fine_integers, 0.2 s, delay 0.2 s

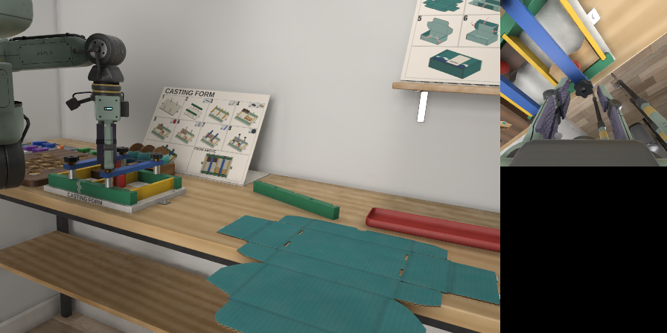R 491 -28 963, 0 0 -100, -64 -77 0, 48. Base. Camera -202 -747 1173, 87 44 -22, 46 -89 6
49082,-2764,96348,29508,-10725,-51,4776,0,0,0

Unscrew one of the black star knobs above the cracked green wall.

49082,-2764,95448,29815,-9751,-34,4778,-11,6,-1
